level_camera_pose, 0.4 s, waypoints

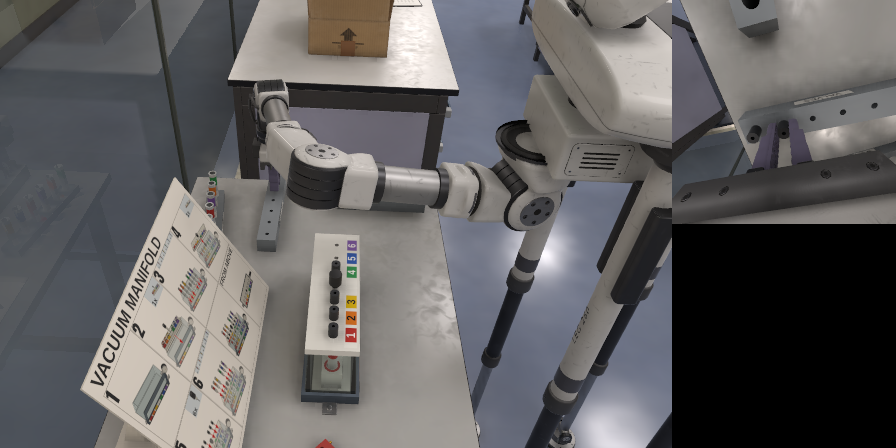R -118 773 1076, 0 100 0, -3 0 -100, 15. Base. Camera 827, 2 64 77, 100 -3 0
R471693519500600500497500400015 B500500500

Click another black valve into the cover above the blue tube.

R471673516500600500497500400000
